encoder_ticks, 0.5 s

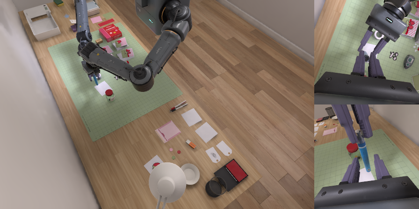R joints 75 41 -123 98 9 14 -118, 472 -18 124, 17 89 -42, 98 -18 3, 38. L joints 71 30 -79 101 -68 -10 -104, 473 2 191, 8 -44 -90, -98 -19 1, 15. Torso joints 514. Base. Camera 579 879 1066, -30 -46 -84, -84 54 1
2903,2514,650,3160,2153,2212,703,38,2859,2384,1146,3199,1275,1932,863,15,514,0,0,2048

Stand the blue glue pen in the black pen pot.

2994,2618,644,3285,2015,2115,813,48,2893,2517,1195,3293,1223,2009,863,0,515,0,0,2048
